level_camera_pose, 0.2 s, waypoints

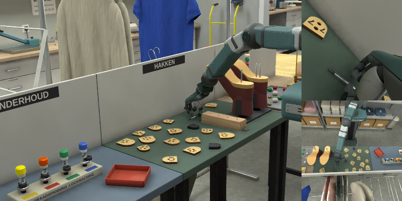R 188 634 1901, 13 98 12, -67 0 74, 9, tips 17 30 107, 18 64 108, 7 44 74. Base. Camera 1440, -1 28 96, 100 4 0
R547658725513598512433500574009t500500500i500500500m500500500 B500500500

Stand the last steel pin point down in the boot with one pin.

R547660725513598512433500574008i500499500m500500499
